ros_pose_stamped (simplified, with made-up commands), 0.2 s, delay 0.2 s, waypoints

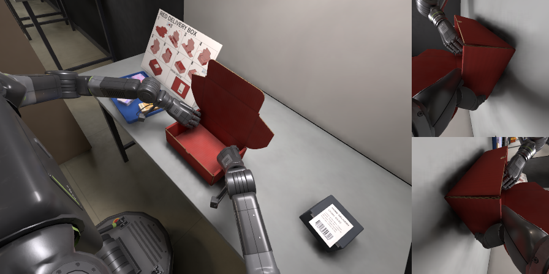R 517 -147 26, 68 -8 -72, 12 99 0, 4, tips 14 37 123, 20 55 123, 4 56 125, -12 57 121, -26 58 110. L 529 103 30, 68 -1 -74, 2 100 0, 4, tips 14 -39 123, 21 -58 123, 4 -57 124, -12 -58 121, -28 -60 109. Base. Camera 130 -291 635, 50 38 -78, 71 -70 11
right_pose: {position: {x: 0.5167, y: -0.1468, z: 0.0262}, orientation: {x: 0.054, y: 0.927, z: -0.022, w: 0.370}}
right_gripper: {position: 0.0037}
right_thumb: {thumb_x: 0.0139, thumb_y: 0.0370, thumb_z: 0.1233}
right_index: {index_x: 0.0205, index_y: 0.0549, index_z: 0.1226}
right_middle: {middle_x: 0.0040, middle_y: 0.0564, middle_z: 0.1253}
right_ring: {ring_x: -0.0119, ring_y: 0.0575, ring_z: 0.1210}
right_little: {little_x: -0.0264, little_y: 0.0577, little_z: 0.1096}
left_pose: {position: {x: 0.5286, y: 0.1031, z: 0.0295}, orientation: {x: 0.009, y: 0.932, z: -0.002, w: 0.364}}
left_gripper: {position: 0.0036}
left_thumb: {thumb_x: 0.0141, thumb_y: -0.0389, thumb_z: 0.1234}
left_index: {index_x: 0.0214, index_y: -0.0575, index_z: 0.1231}
left_middle: {middle_x: 0.0043, middle_y: -0.0574, middle_z: 0.1244}
left_ring: {ring_x: -0.0120, ring_y: -0.0579, ring_z: 0.1207}
left_little: {little_x: -0.0279, little_y: -0.0601, little_z: 0.1092}
base: {forward: 0.0000, left: 0.0000, turn_left: 0.000}

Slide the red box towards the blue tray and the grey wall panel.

right_pose: {position: {x: 0.5177, y: -0.1526, z: 0.0236}, orientation: {x: 0.053, y: 0.926, z: -0.017, w: 0.373}}
right_gripper: {position: 0.0000}
right_thumb: {thumb_x: 0.0213, thumb_y: 0.0728, thumb_z: 0.1043}
right_index: {index_x: 0.0206, index_y: 0.0454, index_z: 0.1175}
right_middle: {middle_x: 0.0049, middle_y: 0.0446, middle_z: 0.1193}
right_ring: {ring_x: -0.0122, ring_y: 0.0516, ring_z: 0.1193}
right_little: {little_x: -0.0271, little_y: 0.0552, little_z: 0.1087}
left_pose: {position: {x: 0.5277, y: 0.1001, z: 0.0271}, orientation: {x: 0.017, y: 0.926, z: -0.014, w: 0.376}}
left_gripper: {position: 0.0000}
left_thumb: {thumb_x: 0.0175, thumb_y: -0.0739, thumb_z: 0.1045}
left_index: {index_x: 0.0206, index_y: -0.0476, index_z: 0.1191}
left_middle: {middle_x: 0.0047, middle_y: -0.0464, middle_z: 0.1185}
left_ring: {ring_x: -0.0124, ring_y: -0.0551, ring_z: 0.1195}
left_little: {little_x: -0.0271, little_y: -0.0613, little_z: 0.1092}
base: {forward: -0.0002, left: -0.0015, turn_left: 0.000}
